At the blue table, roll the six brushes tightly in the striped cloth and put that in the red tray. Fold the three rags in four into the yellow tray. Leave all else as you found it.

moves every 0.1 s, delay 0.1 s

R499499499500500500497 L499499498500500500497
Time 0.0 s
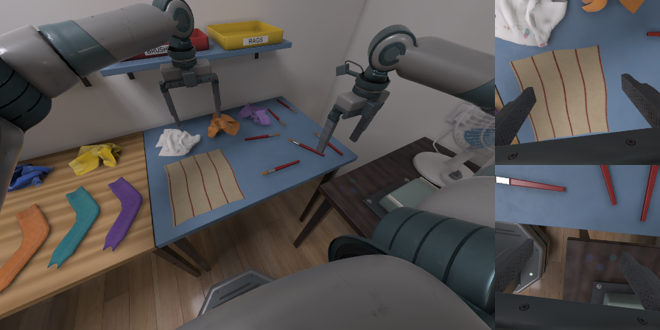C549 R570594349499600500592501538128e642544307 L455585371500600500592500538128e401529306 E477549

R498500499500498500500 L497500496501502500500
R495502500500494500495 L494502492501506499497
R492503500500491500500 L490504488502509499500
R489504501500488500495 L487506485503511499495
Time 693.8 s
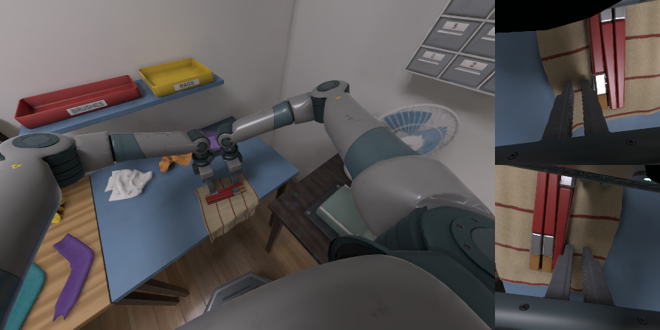C549 R481663358503600493461508592014e557563361 L456663349503600492538491408012e392565304 E477549

R501501497 L501499497
R501501497500500500503 L501500497500500500504
R501501496 L501499496
R501501497500500500504 L501499496500500500506
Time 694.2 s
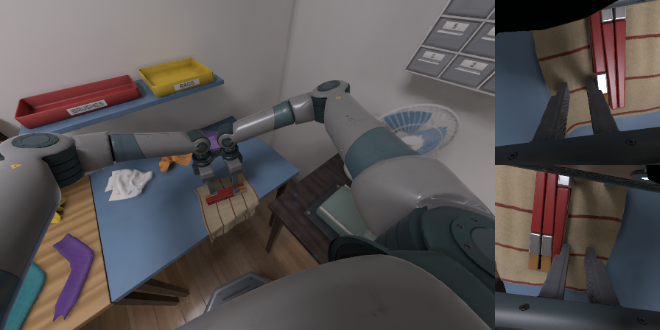C549 R482662358503600493461507592022e558563361 L456663348503600492538491408025e392565304 E477549

R501501496 L501499495
R501501496 L501500496
R501501497499500499500
hold
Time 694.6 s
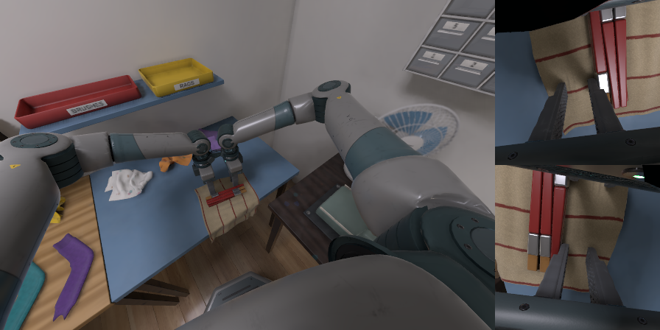C549 R482662357502600494461507592026e558563360 L457663347503600492538491408031e392564304 E477549

R501501498 L500499498
hold
hold
hold
R501497500500500500497 L498496500500500500497
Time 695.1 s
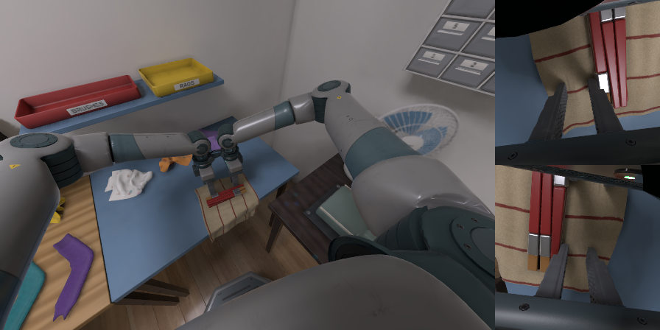C549 R482662357503600493461507592026e558563360 L457663347503600492538491408031e392564304 E477549

R502492502 L496491502
R502483505 L494483503
R503476506500500500505 L494477502e494485498
R504475506 L493475501e494483498
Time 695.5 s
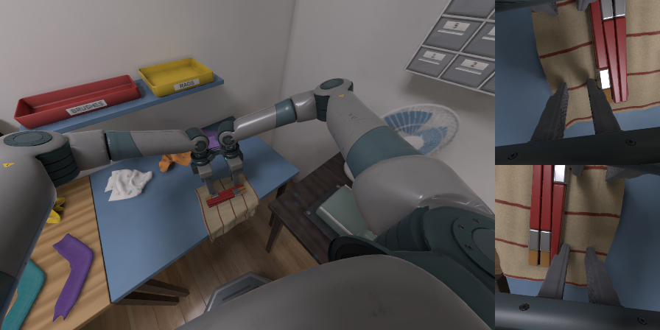C549 R482659358503600493461507592023e559561360 L455659347503600492538491408028e391563303 E477549

R505478505 L493477501500499500504
R503485505500501499500 L494485501
R502493504500502499500 L495493501500498500500
R501498503500504499500 L495498500499496500500
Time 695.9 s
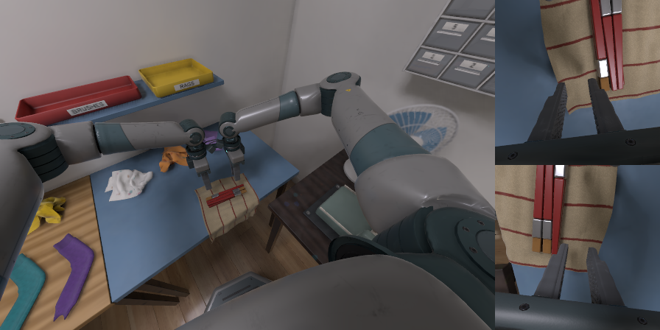C549 R484653361503600493462508592028e561557361 L453652348503600492539491408032e389558303 E477549

R501499503500506499504 L495499500499494500500
R501499502500508498500 L496500499499492501500
R502499502500510498500 L496500499499490501503
R501499502499511498500 L496500499498488502500
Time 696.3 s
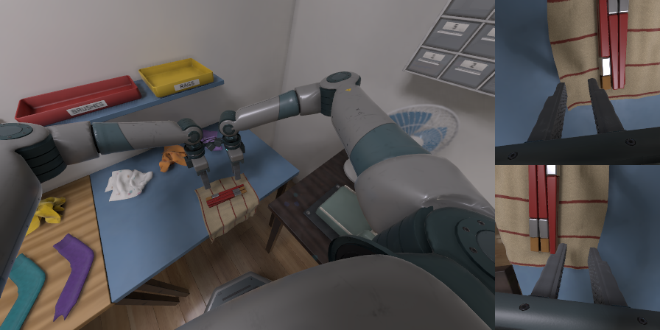C549 R484652362504600492469508595032e561557360 L452652349503600491546490412032e388558302 E477549

R501499502499513497503e493499501 L495499499497487502500
R501500502500514497500 L496499499497485502500e504500502
R501499502500516497500 L496499499497484502500
R501498502500517497500 L496499499497483502500
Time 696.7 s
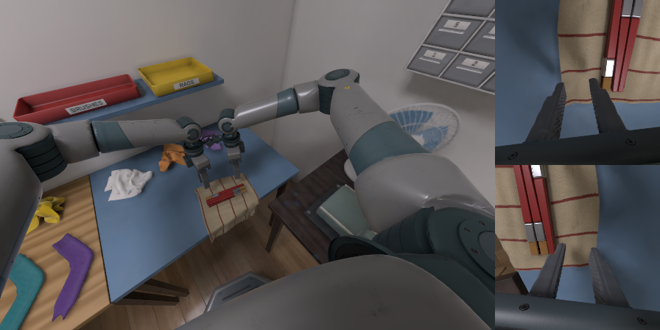C549 R485652363506599491485510598035e560556360 L450652349503599488561489422035e389558302 E477549

R502500500499518496503 L497501498497482502503
R501500501499519495500 L497500499497480502500
R501499501499520495500 L497499499496480502500
R501500501499520495500 L496499499496479503500
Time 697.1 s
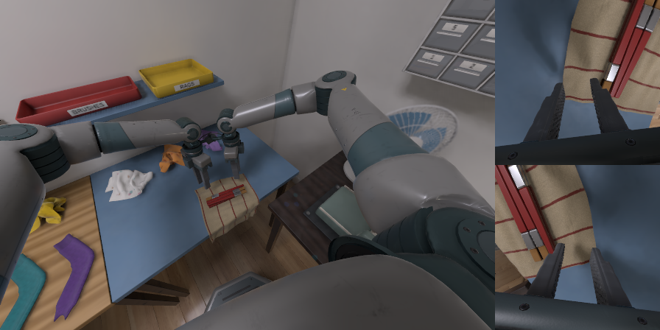C549 R485653364509599488509511599038e558557361 L449653349504599485578488438038e389558302 E477549

R500499501500520495500 L497499498496479503503
R500500500499521495500 L498499498495478503500e504501502
R500499500499521495503 L498500498495478503500
R501500500499521495500e493502500 L498500499495478503500
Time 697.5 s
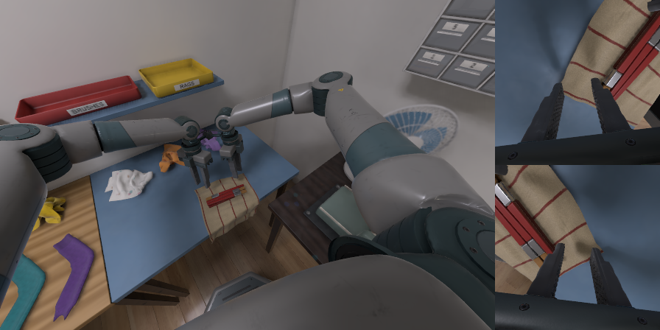C549 R486653365511598484535511593038e556557361 L448652349505598480592488462041e390558303 E477549

R501498501499521494500 L498499499495479502500
R501499500499521494500 L497500498495479502500
R501501499498520494500 L497501497494479502503
R500500499498519494500 L498500499494480503500
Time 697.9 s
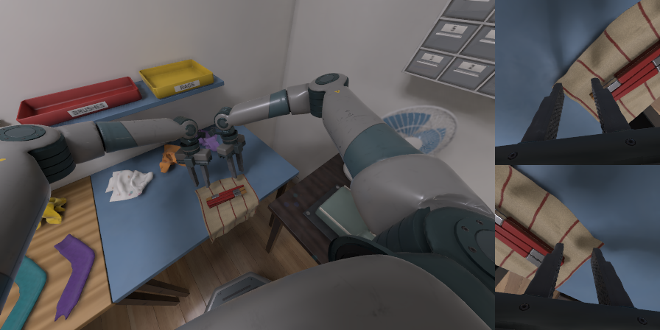C549 R486654365513597479559510580041e554558361 L447654348508597475599489489041e391560303 E477549

R500500500498519494503 L499499499494481503500
R499500500498518494500 L499500499494482503500
R500500500498517494500 L498500498494482502500
R500499500497516495500 L499500498494483501500
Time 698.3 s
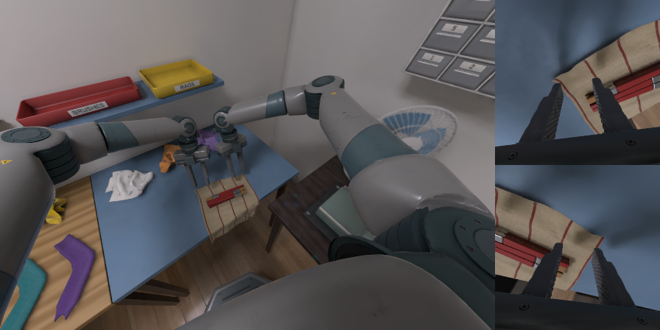C549 R486654365515595472577507564044e552560361 L447654348511595470599493514044e392561304 E477549

R500499500497515495500e492502500 L499500498494485501500
R500500499497513495500 L499500499494487501500e506506503
R499500500497512495500 L499500499494488501500
R500499500496510495500 L499499500494490501500
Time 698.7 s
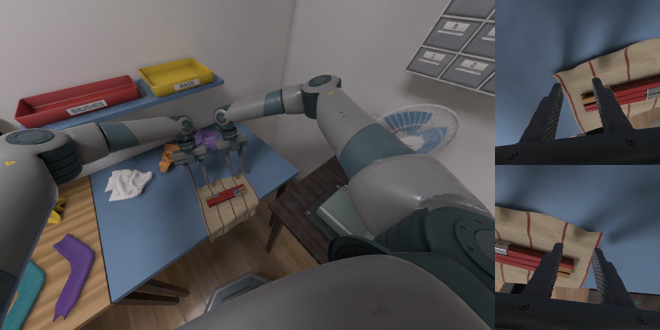C549 R486653366515593466587504548044e550559361 L446654348516592465594496533044e392562304 E477549

R500500500496508495500 L500500499494492500500
R500500499496506496500 L500500499494494500500
R500501499495504496500 L499500499494495499500
R500502499494503496500 L499502499493497498500
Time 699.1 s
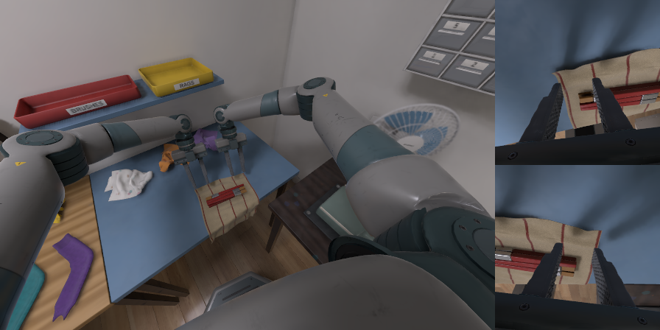C549 R486654366516590460592501539044e547561361 L446654349519589460591499542044e395564305 E477549

R500504500493501496500 L499504499492499497500
R500505500491500496500 L500506498491500496500
R500507499490500496500 L500507498491500495500
R500507499491500496500 L500508498492500496500
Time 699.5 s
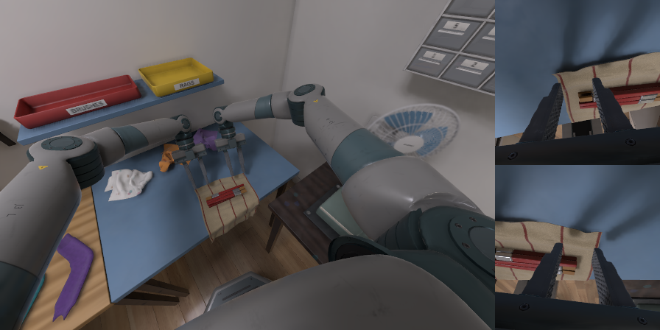C549 R486655367520584450593500538044e541565360 L446655349524584451590500544044e400569306 E477549

R500505499493500497500 L500506499494500497500
L501503498496500498500
hold
R500500498
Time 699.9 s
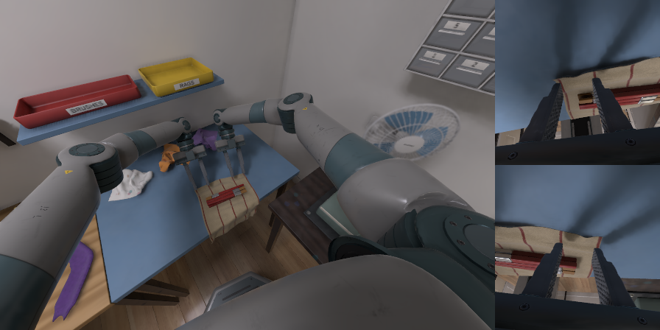C549 R486657366523579443593500537044e535571358 L446658348527579445590500544044e407575307 E477549

hold
hold
R500501499 L500501499
R500503499 L500503498
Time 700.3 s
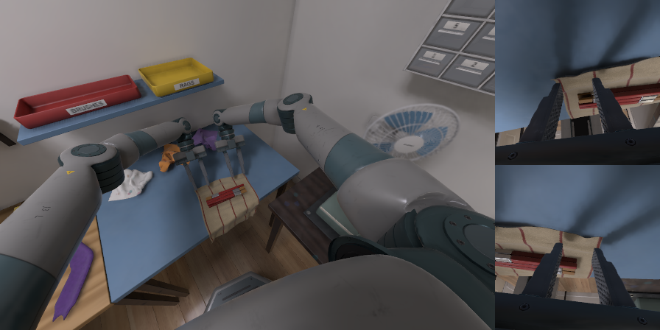C549 R486658367523579444593500538044e535571358 L446658349527579445590500544044e408575308 E477549

R499506498 L501506497
R499507498 L500507497
R499507498 L501507497
R500505499 L500505498
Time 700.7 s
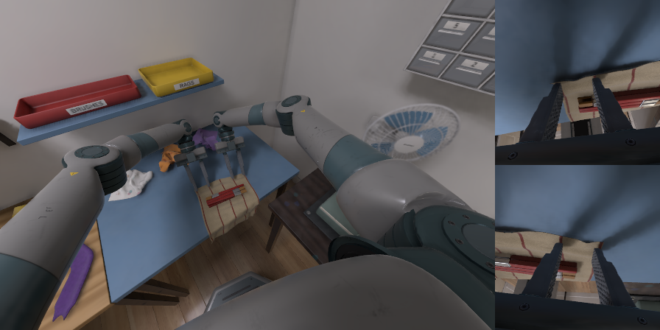C549 R486660366523579444593500538044e534572358 L447660348527579445590500544044e408577308 E477549

L500503498
R500501499
L500500498
hold
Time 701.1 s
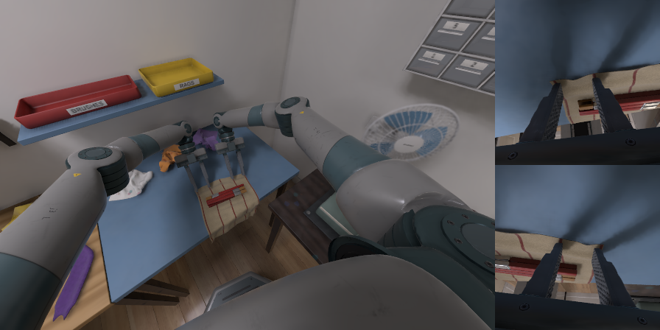C549 R486661367523579444593500538044e533573358 L447661349527579445590500544044e409578308 E477549

hold
L501499497
L501498496
L501499495
L500500496
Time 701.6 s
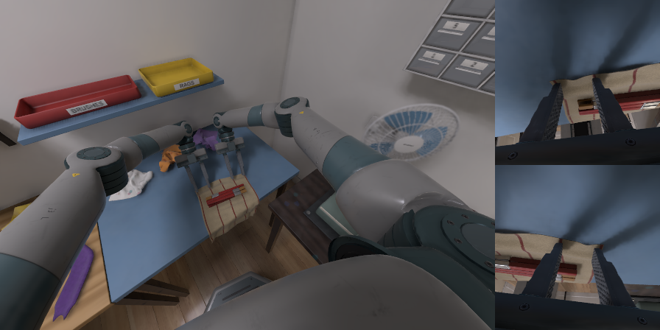C549 R486661367523579443593500538044e533574358 L447661348527579445590500544044e409578308 E477549

L500500497
hold
L500500498
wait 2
R500501499500500500497 L500500498500500500497
hold
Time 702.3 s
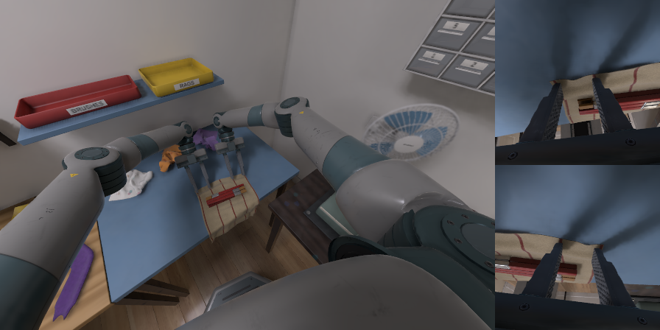C549 R486661367523579443593500538044e533574358 L447661348527579445590500544044e408578307 E477549

hold
hold
R500501498501500500500
hold
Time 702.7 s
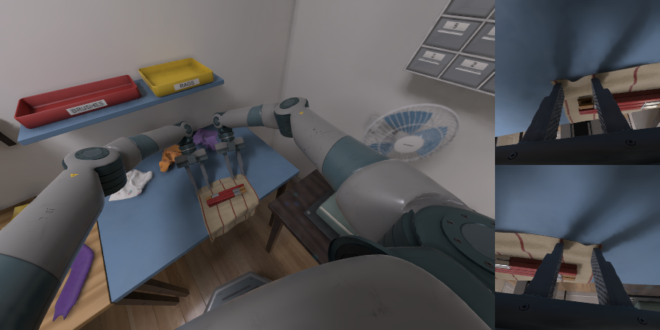C549 R486661367523579443593500538042e532574358 L447661348527579445590500544042e408578307 E477549

R500501498501500500496 L501500498500501500496
hold
hold
hold
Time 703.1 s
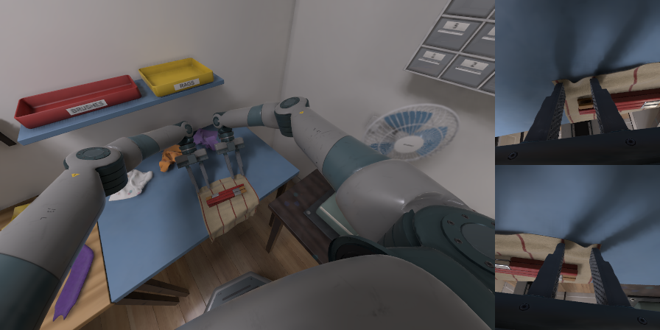C549 R485661367523579444593500538038e533574358 L447661348527578444590500544038e409578308 E477549

R500501499500500500496 L500500499500500500496
hold
hold
hold
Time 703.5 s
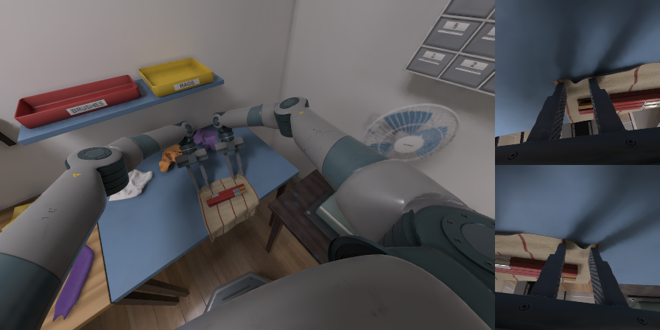C549 R485661367523579443593500538034e532574358 L447661348527578444590500544034e409578308 E477549

R500501498501500500495 L500500498501500500495
L501500499
hold
hold
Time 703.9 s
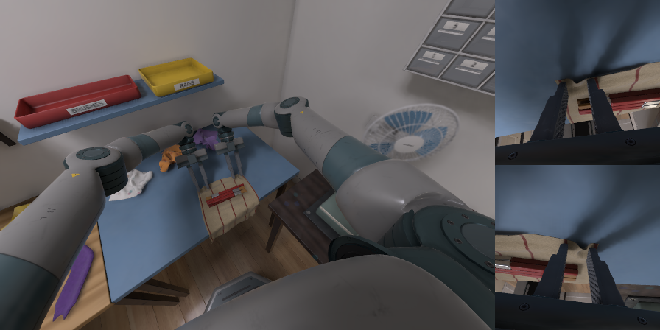C549 R485661367523579444593500538029e533574358 L447661348527579444590500544029e409578308 E477549

hold
R500501498500500500497 L500500498500500500497
R500501498500500500497
L501500498
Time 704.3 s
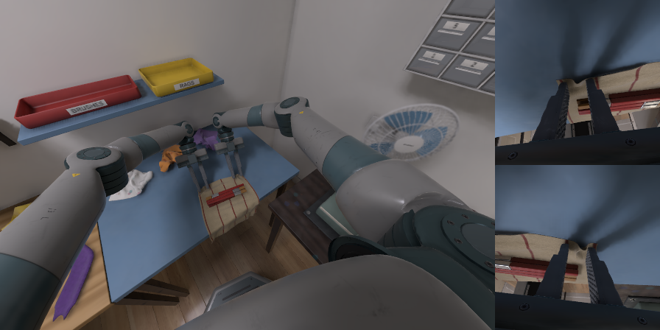C549 R485661367523579444593500538026e533574358 L447661348527579444590500544026e409578308 E477549

hold
hold
hold
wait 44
R500501498500500500495 L500500499500499500495
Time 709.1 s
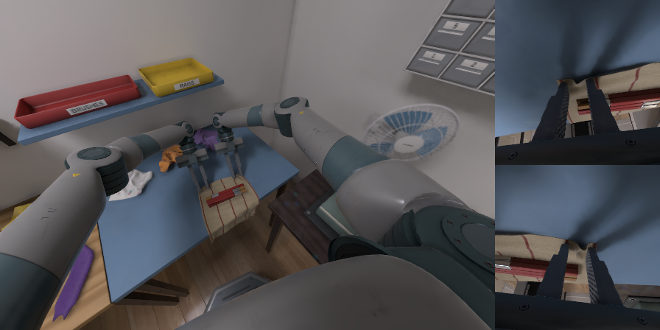C549 R485661367523579444593500538026e532574358 L448661348527579444590500544026e409578308 E477549

hold
hold
L500500498
R500501498500500499496 L500500498501500500496
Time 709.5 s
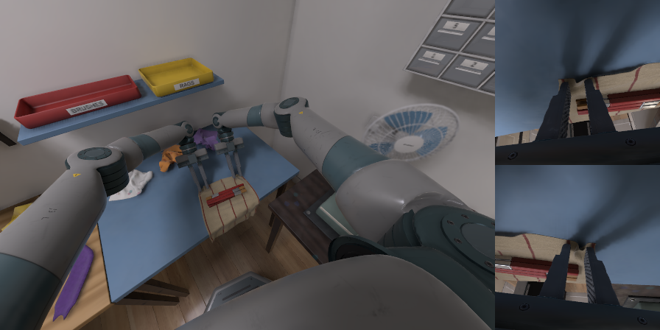C549 R485661366523579443593500538022e532574358 L448661348527578444590500544022e409578308 E477549

hold
hold
hold
R500501498501500500496 L500500499500500500495
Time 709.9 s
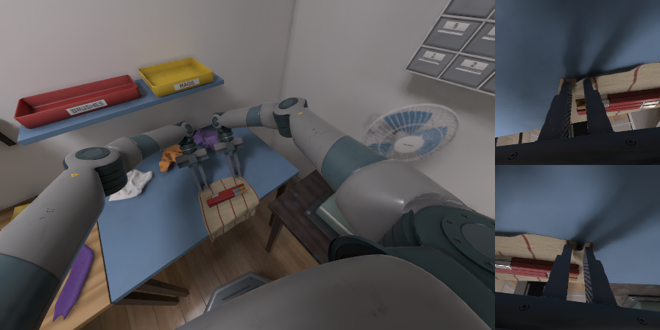C549 R485661366523579443593500538018e532574357 L448661348528579445590500544018e408578307 E477549

hold
hold
L500500498
R500501499500500500493 L500500498500500501493
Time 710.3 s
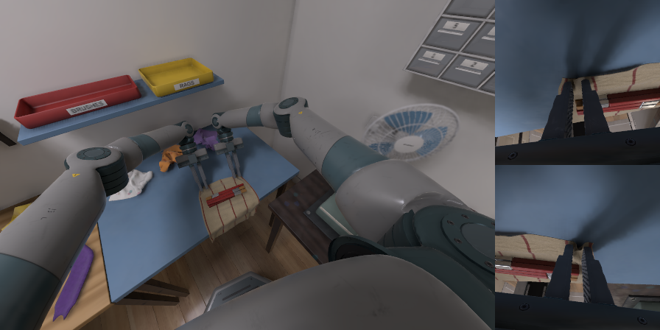C549 R485661366523579444593500538014e532574358 L448661348528579445590500544013e409578308 E477549

R500501499500500500493 L500500498500500501493
R501501499
hold
hold
hold
L499500498
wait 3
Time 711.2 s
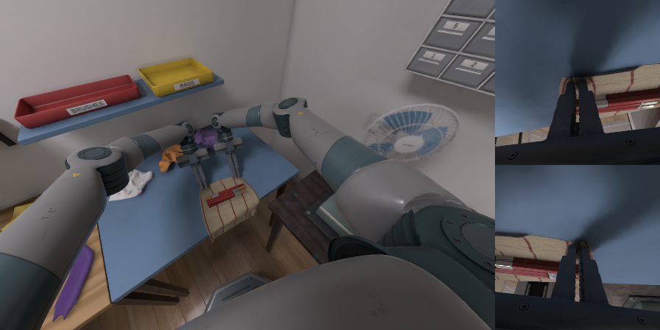C549 R484661366523579443593500538006e531574357 L449661348527579445590500544005e409578308 E477549

hold
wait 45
R501500499501500501500 L499499498501500500500
R500498498 L500498498
R500497498501501501500 L500497499502500500500
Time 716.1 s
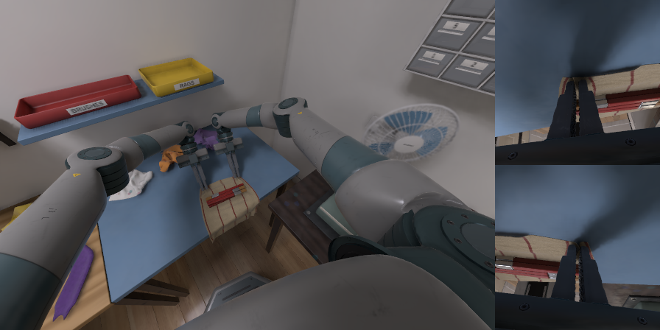C549 R484661366523579443593500538006e532574357 L449661348528579445590500544005e409578308 E477549

R499496498501501501500 L501496499
R500497499501501501495 L500496499501499500500e501496500
hold
hold
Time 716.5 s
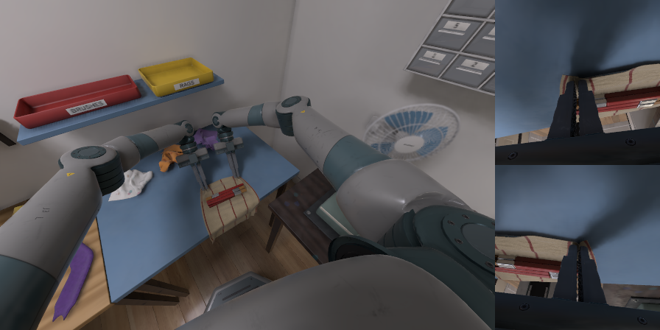C549 R484660366521580444593501537002e534573358 L449660348528580446589499545005e407577307 E477549

hold
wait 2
R500498499
R499498500501500500500 L499499499501500501500
R498498502502500501500 L498499501502500501500
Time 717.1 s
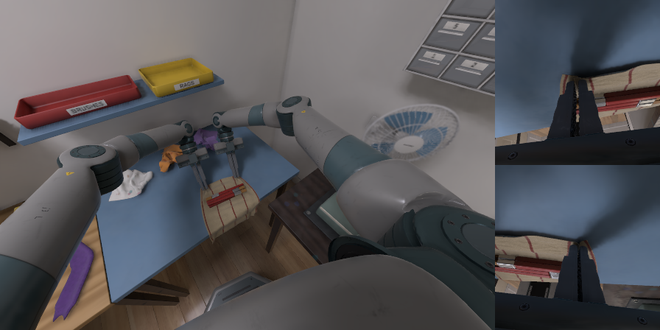C549 R484660366521580444593502537002e534573358 L449661348528580447589498545005e407576307 E477549

R497499504503499501500 L497498503503500501500
R496499506504499501500 L496498504504499501500
R495498507505499502500e493495501 L495498505504499502500
R494498509505499502500 L494499506505498502500
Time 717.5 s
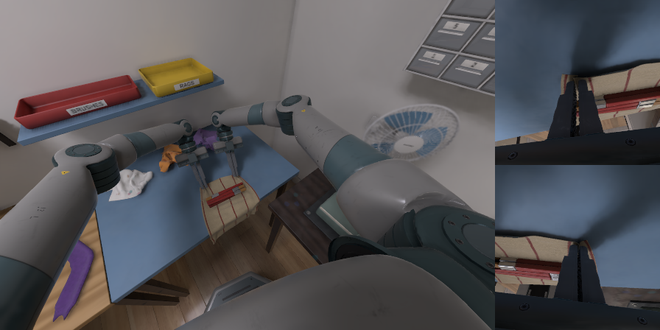C549 R482660368520582447593502538002e534572358 L448660350528582450589498546005e405575307 E477549

R494498510506499503500 L493499508506498503500
R493498511506499503500 L493498509506498503500
R492498513507499504500 L493498510507498503500
R492498513507499504500 L493498510507498503500
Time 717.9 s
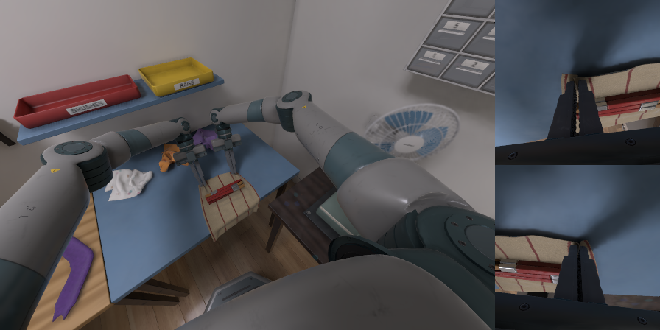C549 R480660372517587453592503539002e534569358 L446660353526586456588498548005e402572306 E477549

R491498514507499504500 L492498511508498503500
R491498514507499504500 L492498511508498503500
R490498514508499504500 L491498512508498503500e496491500
R491498514508498504500 L491498512508498504500
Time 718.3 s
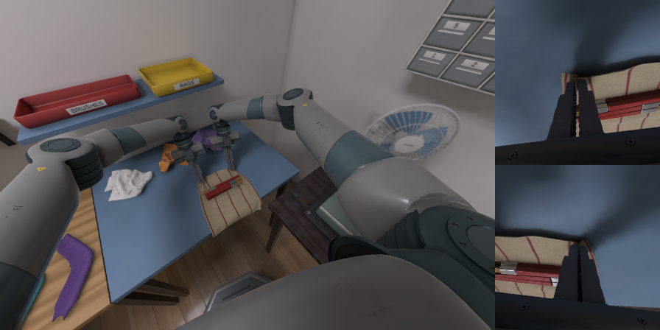C549 R477659377513591461591504540002e534568359 L443660358524591466587496549005e399570306 E477549

R490498514508498505500 L491497512508498504500
R491498515507498505500 L492498511507498504500
R491498515507499504500 L492498512507498503500
R491498514507499504500e494495500 L492498512507498503500
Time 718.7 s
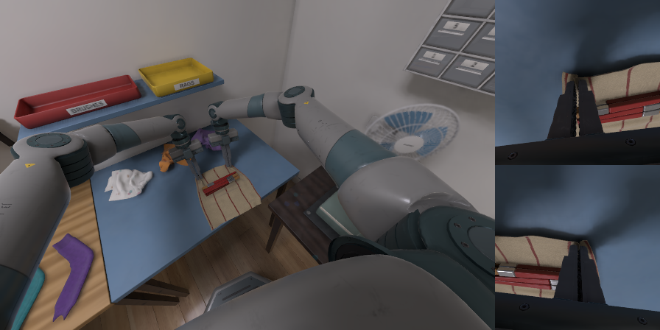C549 R473659383509595470590505543002e534566359 L440659363520595475586495551005e396566305 E477549

R491498513507499504500e495495500 L492499511508498503500
R492498512507499504500 L493498510507498503500
R493498511506499504500 L493498509506499503500
R494498510506499503500 L494498508505499503500
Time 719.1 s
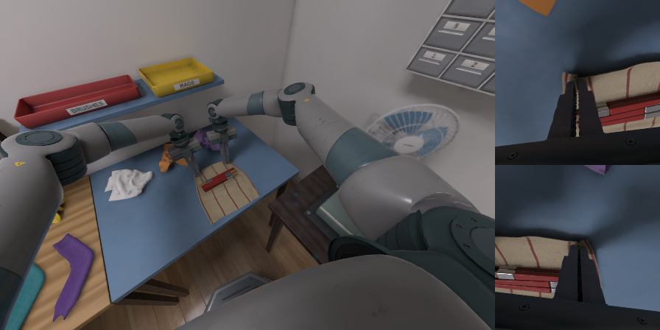C549 R470659388505597478589506544002e534564359 L437659367517597484585494553005e394564304 E477549

R494498509505499503500 L495499507505499503500
R495499507504499503500 L495499506505499502500
R496499506503499502500 L496499505504499502500
R497499504503499501500 L497499503503499502495
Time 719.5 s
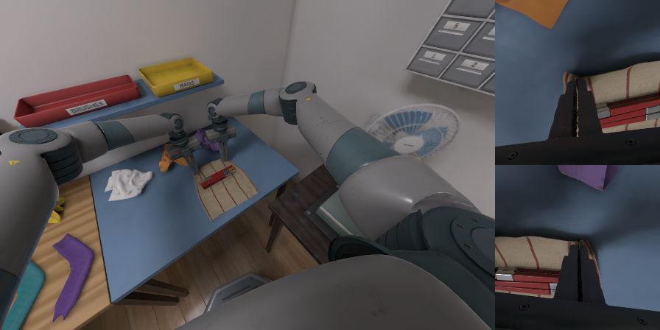C549 R468659391501599483589507546002e535563359 L435659370515598490584493553004e393562304 E477549

R498498503502500501500 L498499501
hold
hold
hold
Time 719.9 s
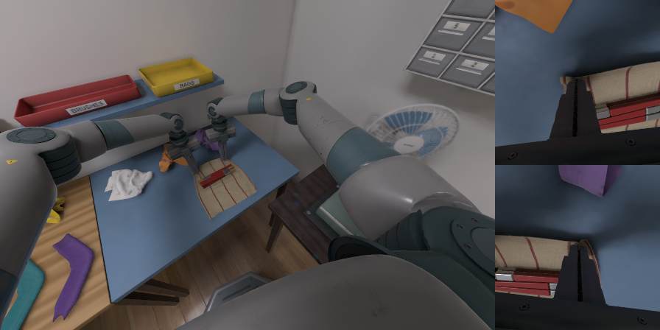C549 R467659393500599485588507546002e535563359 L435659371513599492584493554002e393562304 E477549

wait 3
R502499498501500500500 L500498497
R503498496502500500500 L501497496501500501500
R503497496504500501500 L501496496503500502500
R503495497505500502500 L500495496505500503500
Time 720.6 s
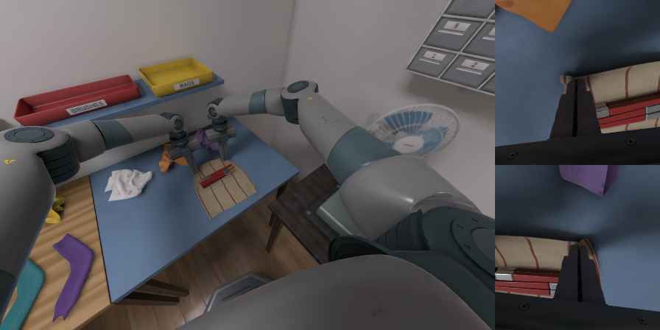C549 R467658392499599486588507546002e536563359 L435659371513599493584493554002e392561304 E477549

R503494498506500503500 L500493497506500504500
R503493497508499504500 L501492497508499505500e495483498
R504493497509499505500 L502491495509499506500
R504492496511499506500 L502490494510500507500
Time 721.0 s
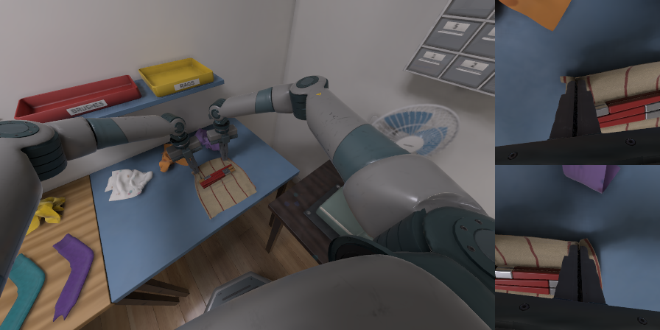C549 R468657391495600495588507548002e542560360 L436657370508600501584493554002e390557302 E477549

R505491495512500507500 L503490493511500507500
R505491494513500507500 L502490493512499508500
R506491493514499507500 L503490491512499509500
R506491492514499507500e525489499 L504490490513499509500
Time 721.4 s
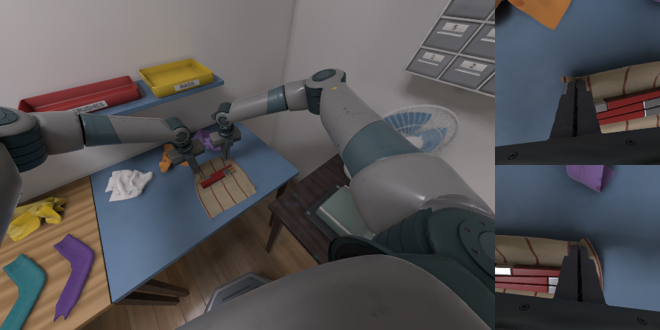C549 R469655390487599510587507549002e552556361 L437654369499599516585493553002e387549301 E477549

R508492491515499508500e525492498 L505491489514499510500e510478503
R508492490515500509500 L506492488515499510500e511484504
R508493489516500509500 L506492487515499511500e515487506
R508494489516500509500 L506493487515499511500e515496507
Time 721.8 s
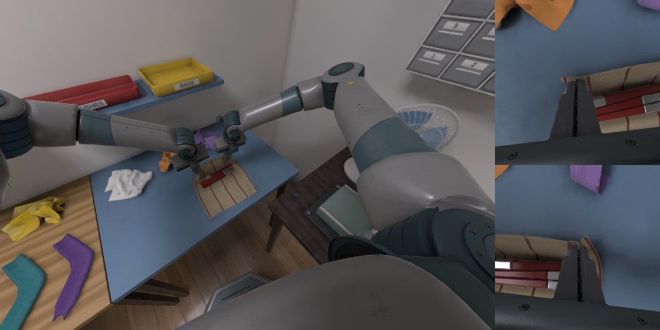C549 R471651387476593527586507551002e562552361 L439651365487594533585493552002e390540302 E477549

R509496488516499509500 L506495487515499511500e512507507
R509497488516499509500 L507497487515499510500e507520506
R508498489516500509500 L507498486516499510500e512524508
R507499489516500509500 L506499487516499510500e512528508
